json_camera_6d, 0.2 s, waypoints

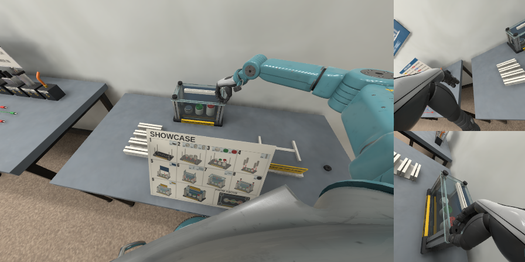R 129 -162 666, 1 62 79, -67 -58 47, 19, tips 16 27 124, 24 61 125, 6 61 124. L -479 -2 227, 0 62 79, 34 74 -58, 96, tips 15 12 123, 21 -106 124, 4 -106 125. Base. Head -20 52. Camera 1390, 0 -62 -79
{"right": {"position": [0.129, -0.162, 0.666], "rotation": [-0.746, 0.527, -0.407, -0.666, -0.583, 0.465], "gripper": 0.019, "thumb": [0.016, 0.027, 0.124], "index": [0.024, 0.061, 0.125], "middle": [0.006, 0.061, 0.124]}, "left": {"position": [-0.479, -0.002, 0.227], "rotation": [0.941, -0.269, 0.207, 0.340, 0.739, -0.581], "gripper": 0.096, "thumb": [0.015, 0.012, 0.123], "index": [0.021, -0.106, 0.124], "middle": [0.004, -0.106, 0.125]}, "base": [0.000, 0.000, 0.000], "head": [-0.347, 0.906]}

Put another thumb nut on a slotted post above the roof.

{"right": {"position": [0.129, -0.161, 0.668], "rotation": [-0.935, 0.280, -0.219, -0.355, -0.734, 0.580], "gripper": 0.004, "thumb": [0.018, 0.051, 0.116], "index": [0.022, 0.050, 0.121], "middle": [0.005, 0.052, 0.120]}, "left": {"position": [-0.480, -0.003, 0.227], "rotation": [0.941, -0.269, 0.208, 0.339, 0.739, -0.582], "gripper": 0.096, "thumb": [0.015, 0.012, 0.123], "index": [0.021, -0.106, 0.124], "middle": [0.004, -0.106, 0.125]}, "base": [0.000, 0.000, 0.000], "head": [-0.346, 0.906]}
